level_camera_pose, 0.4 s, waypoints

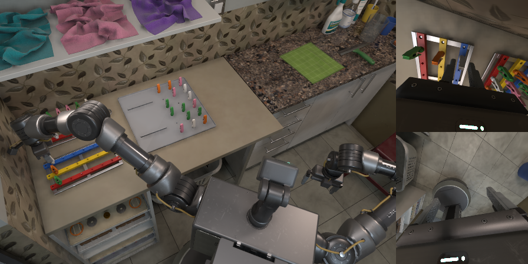R 571 1095 519, 0 100 0, 94 0 -34, 110. L -557 1042 598, 0 100 0, -51 0 86, 30. Base. Camera 1977, 4 81 58, 100 -6 0
R643774380500600500594500466110 L361761399500600500449500586030 B500500500

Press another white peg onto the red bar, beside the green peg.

L372752403500600500449500586030
